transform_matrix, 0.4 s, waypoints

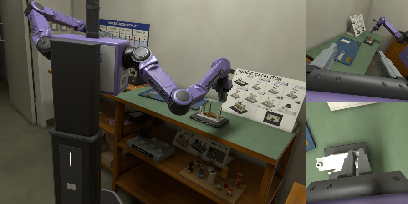R 267 -672 139, 36 -24 -90, -46 -88 5, 13. L 531 133 394, -3 -98 -19, -100 3 0, 94. Base. Camera -1029 -519 511, 93 17 -32, 21 -97 9
right matrix: 0.811 -0.464 0.358 0.267 -0.399 -0.884 -0.243 -0.672 0.429 0.054 -0.902 0.139; gripper: 0.013
left matrix: -0.009 -0.999 -0.034 0.531 -0.186 0.035 -0.982 0.133 0.982 -0.003 -0.186 0.394; gripper: 0.094
base: 0.000 0.000 0.000

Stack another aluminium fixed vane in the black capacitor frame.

right matrix: 0.808 -0.473 0.352 0.265 -0.406 -0.879 -0.248 -0.674 0.427 0.057 -0.903 0.134; gripper: 0.000
left matrix: -0.009 -0.999 -0.033 0.531 -0.186 0.034 -0.982 0.133 0.983 -0.003 -0.186 0.393
